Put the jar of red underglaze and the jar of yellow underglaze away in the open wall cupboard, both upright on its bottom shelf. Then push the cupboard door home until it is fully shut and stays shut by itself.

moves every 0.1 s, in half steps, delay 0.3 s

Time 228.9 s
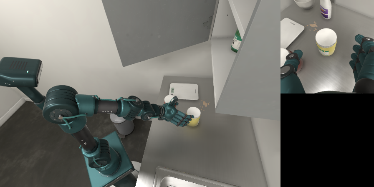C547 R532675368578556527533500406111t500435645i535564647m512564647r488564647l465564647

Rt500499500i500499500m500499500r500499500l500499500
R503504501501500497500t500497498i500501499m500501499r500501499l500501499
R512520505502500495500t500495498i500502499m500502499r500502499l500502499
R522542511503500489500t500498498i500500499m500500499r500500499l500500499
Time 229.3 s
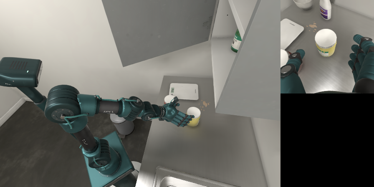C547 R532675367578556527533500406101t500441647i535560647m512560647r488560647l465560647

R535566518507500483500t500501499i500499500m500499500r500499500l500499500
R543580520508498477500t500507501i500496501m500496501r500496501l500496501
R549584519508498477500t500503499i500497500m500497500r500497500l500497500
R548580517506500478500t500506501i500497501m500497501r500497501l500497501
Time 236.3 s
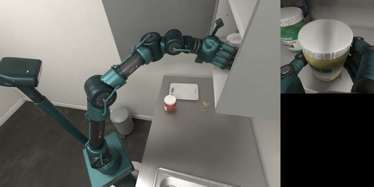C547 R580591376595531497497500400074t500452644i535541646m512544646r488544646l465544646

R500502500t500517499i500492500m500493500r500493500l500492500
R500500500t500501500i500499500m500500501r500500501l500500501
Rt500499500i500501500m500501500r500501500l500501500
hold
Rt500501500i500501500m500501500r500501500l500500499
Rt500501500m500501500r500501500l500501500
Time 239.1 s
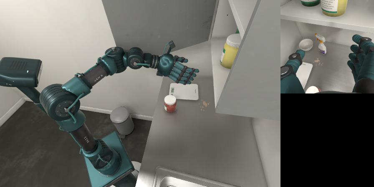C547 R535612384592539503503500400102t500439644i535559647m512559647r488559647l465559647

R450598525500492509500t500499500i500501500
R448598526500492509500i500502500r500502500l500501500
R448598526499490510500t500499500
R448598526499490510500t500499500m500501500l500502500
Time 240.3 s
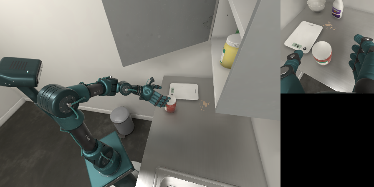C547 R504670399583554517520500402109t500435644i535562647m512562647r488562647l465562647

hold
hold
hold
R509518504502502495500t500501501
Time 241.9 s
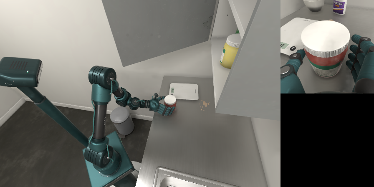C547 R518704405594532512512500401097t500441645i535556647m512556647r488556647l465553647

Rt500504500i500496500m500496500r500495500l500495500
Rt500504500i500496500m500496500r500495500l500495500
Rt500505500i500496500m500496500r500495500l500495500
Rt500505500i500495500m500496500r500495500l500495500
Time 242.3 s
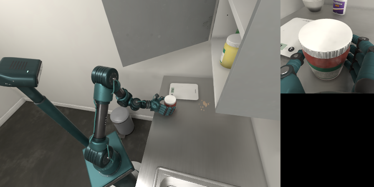C547 R519705405594531511512500401089t500443645i535551647m512552647r488550647l465547646

Rt500505500i500495500m500496500r500495500l500500501
Rt500502500i500495500m500496500r500495500l500501500
Rt500499500i500495500m500495500r500501500
Ri500495500m500495500r500501500
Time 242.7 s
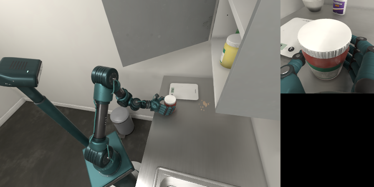C547 R519705405594531511512500401081t500447645i535546647m512547647r488545647l465545647

Ri500495500m500501500
Rt500511500i500498500m500498500r500497500l500497500
Rt500524499i500494500m500493500r500492500l500492500
Rt500535495i500489499m500487499r500487499l500488499
Rt500535494i500487498m500486499r500486499l500487499
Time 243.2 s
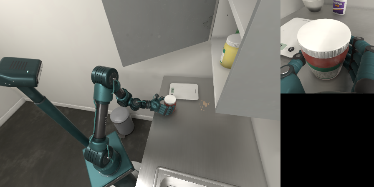C547 R519705405594531511512500401080t500447645i535542647m512545647r488545647l465545647

Rt500534494i500485498m500484499r500484499l500485499
R500488500m500484498
R501466497i500485498
R502434495
R502408487
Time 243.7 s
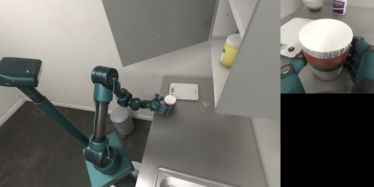C547 R519705405594531511512500401074t500452644i535542647m512544647r488544647l465544647

R504392477502502499500
R506390465
R508392457500504500500
R511394449500504500500
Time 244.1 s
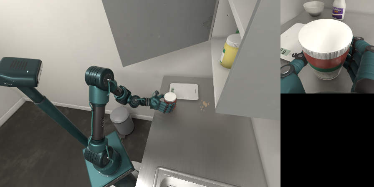C547 R519692404594531511512500401074t500452644i535541647m512544647r488544647l465543647

R512394446500504500500
R511396444500504500500
R510398447500504500500
R511396444499504498500
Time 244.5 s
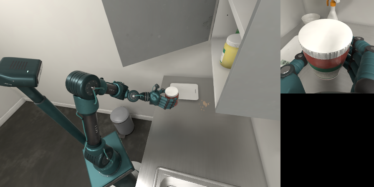C547 R521671395595531509509500400074t500452644i535541647m512544647r488544647l465543647

R511396444501504497500
R512398446502506499500
R510398447
R512396446500504500500
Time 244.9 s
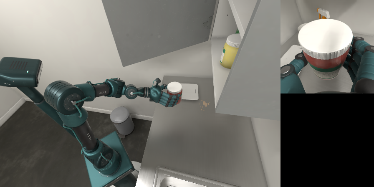C547 R523650383595531506506500400074t500452644i535541647m512544647r488544647l465543647

R511396444499504498500
R511396444499506498500
R509396445
R512398446500504500500
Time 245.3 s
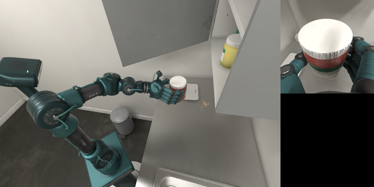C547 R525630373595531503504500400074t500452644i535541647m512544647r488544647l465543647

R512396446502504499500
R512396446502506499500
R510402447
R509414454500504500500
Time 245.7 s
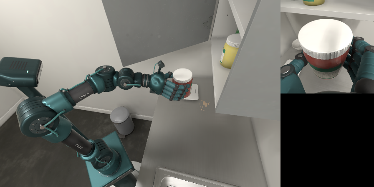C547 R528610362595531500500500400074t500452644i535541647m512544647r488544647l465543647

R507430462
R504448475499504498500
R503468485
hold
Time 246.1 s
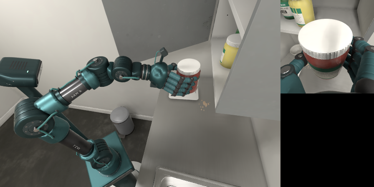C547 R529592352595531498498500400074t500452644i535541647m512544647r488544647l465544647

R501496497
hold
hold
R518500499
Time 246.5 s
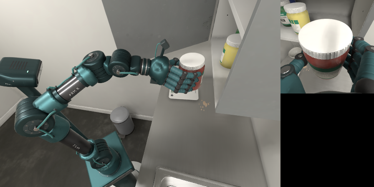C547 R530586349595531496496500400074t500452644i535541647m512544647r488544647l465544647

R540500499
R569500497
R584498495500498500500
R597502495
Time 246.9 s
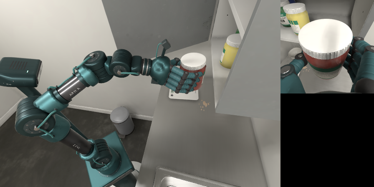C547 R534587349595531496496500400074t500452644i535541647m512544647r488544647l465543647

R601502493
R600502496
R596500496
R582504496
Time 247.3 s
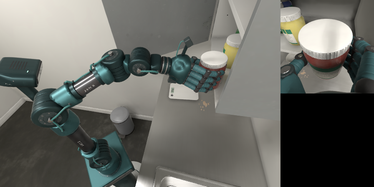C547 R552587348595531497497500400074t500452644i535541647m512544647r488544647l465544647

R563508495
R536514499
R515518499
R503512501
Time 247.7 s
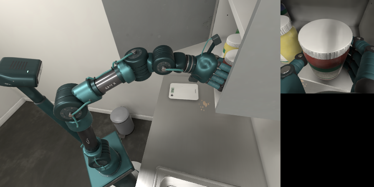C547 R569588347595531497497500400074t500452644i535541647m512544647r488544647l465543647

R500504500
R500502500500498500500
hold
hold
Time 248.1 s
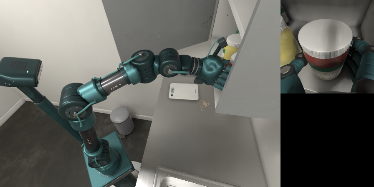C547 R571590347595531497497500400074t500452644i535541647m512544647r488544647l465543647

hold
Rt500517499i500493500m500492500r500492500l500493500
R500500500t500501500i500500501m500500501r500500501l500500501
Rt500499500i500501500m500501500r500501500l500501500
hold
Rt500501500i500500499m500500499r500500499l500500499
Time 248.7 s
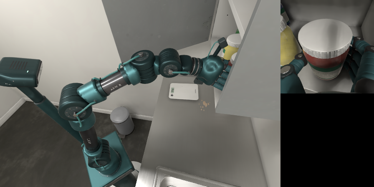C547 R571590347595531498498500400076t500450644i535543647m512545647r488545647l465544647

Rt500501500i500501500m500501500r500501500l500501500
Rt500497500i500505500m500505500r500505500l500505500
Rt500493500i500512500m500509500r500510500l500510500
Rt500488500i500514500m500510500r500511500l500511500
Rt500492500i500510500
Rt500496500i500504500
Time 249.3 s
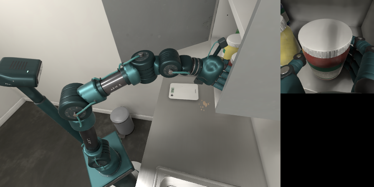C547 R571590347595531498498500400083t500447644i535547647m512549647r488549647l465548647

hold
hold
R476498502
R446498502501500502500
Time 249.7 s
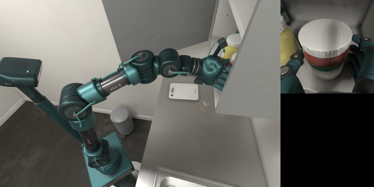C547 R571590347595531498498500400099t500440644i535558647m512557647r488558647l465558647

R412494502499500503500
R394496503500500504500
R381496508500498504500
R378502514501492506500
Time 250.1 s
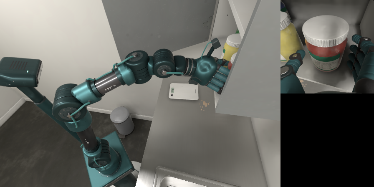C547 R562590347595531498498500400099t500440644i535558647m512557647r488558647l465558647

R380512522499486507500
R383518527499480507500
R388526536499476507500
R390530540499472507500
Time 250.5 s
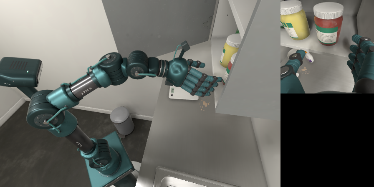C547 R538591349594534502502500400099t500440644i535558647m512557647r488558647l465558647

R392536545498468508500
R395536546498466508500
R394536548498466508500
R394536548498466508500
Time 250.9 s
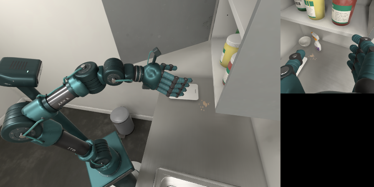C547 R516597357591538519520499402099t500440644i535558647m512557647r488558647l465558647

R393536547498466508500
R393536547498466508500
R394534548498466508500
R395532550498466508500
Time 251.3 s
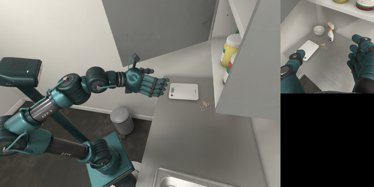C547 R495604367582543537542499409100t500440644i535558647m512557647r488558647l465558647

R397528554497466506500
R402526554496466505500
R417518548497470504500
R434512538499476503500
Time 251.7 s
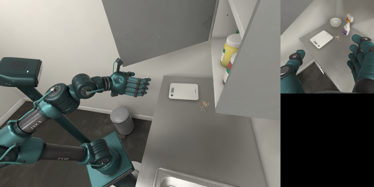C547 R474611376570547554561500421100t500440644i535558647m512557647r488558647l465558647

R446508534499480503500
R449508532499480503500
R448504535498480501500
R446502539498478501500
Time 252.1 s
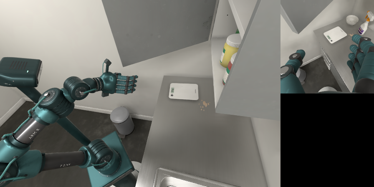C547 R459614384559549565574500433100t500440644i535558647m512557647r488558647l465558647

R442502541498478501500
R439500547498476501500
R426494561498468501500
R429486579498466501500
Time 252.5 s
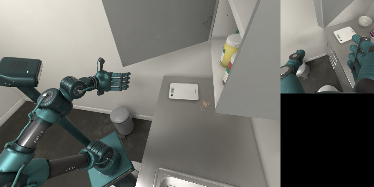C547 R449614392548550572583500444100t500440644i535558647m512557647r488558647l465558647

R453472594498476501500
R484460604498490501500
R518452604498504501500
R543448600498516501500
